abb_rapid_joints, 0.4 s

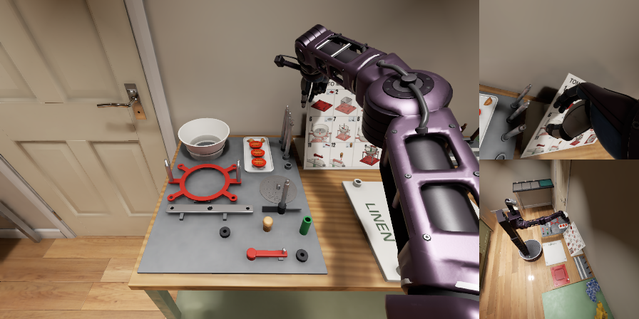R joints 108 31 -116 39 82 -69 55, 680 -362 233, 0 -2 -100, 71 -71 1, 28, tips 13 19 104, 20 60 105, 5 60 105, -8 34 55, -18 33 50. Torso joints 662. Base. Head -14 41. Camera 134 -18 531, 73 -18 -66, -24 -97 0
MoveAbsJ [108.3,30.8,-115.9,38.8,82.0,-69.0,54.9], vmax, fine, tool0;
g_MoveTo 28.3;
Set_thumb [12.8,19.0,104.5];
Set_index [20.2,60.1,104.8];
Set_middle [5.3,59.8,104.9];
Set_ring [-8.4,34.3,54.9];
Set_little [-17.7,32.6,49.8];
Set_torso [661.9];
Set_base [0.0,0.0,0.0];
Set_head [-13.9,41.0];

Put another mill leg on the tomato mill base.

MoveAbsJ [108.3,30.8,-115.9,38.9,82.0,-69.0,55.0], vmax, fine, tool0;
Set_thumb [12.8,18.5,104.5];
Set_middle [5.3,59.6,105.0];
Set_ring [-8.6,34.1,54.2];
Set_little [-18.2,32.7,49.2];
Set_base [0.4,5.8,0.5];
